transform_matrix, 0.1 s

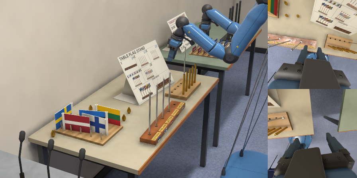R 519 -373 1033, 0 0 -100, 0 -100 0, 94. L 564 266 1100, 27 -4 -96, -4 -100 3, 34. Base. Camera -108 2367 1865, 36 -84 -40, -92 -39 -1
right matrix: 1.000 0.000 0.002 0.519 0.000 -1.000 -0.002 -0.373 0.002 0.002 -1.000 1.033; gripper: 0.094
left matrix: 0.961 -0.045 0.273 0.564 -0.035 -0.999 -0.042 0.266 0.275 0.031 -0.961 1.100; gripper: 0.034
base: 0.000 0.000 0.000

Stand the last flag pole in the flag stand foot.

right matrix: 1.000 0.000 0.002 0.519 0.000 -1.000 -0.001 -0.373 0.002 0.001 -1.000 1.033
left matrix: 0.967 -0.062 0.249 0.573 -0.049 -0.997 -0.057 0.212 0.252 0.043 -0.967 1.097
